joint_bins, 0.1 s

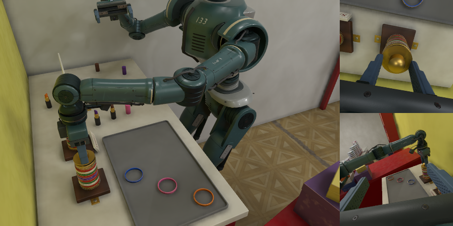R joints 43 47 -15 122 -62 56 -23, 398 -97 382, 15 99 -7, 99 -15 -8, 110. L joints 87 31 -77 46 -100 96 -168, 621 315 145, 1 0 -100, 4 100 0, 50. Torso joints 418. Base. Camera 624 943 703, -32 -74 -59, -92 39 0

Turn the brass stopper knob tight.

128 128 128 128 128 128 128 255 132 128 129 128 128 132 135 116 128 128 128 128
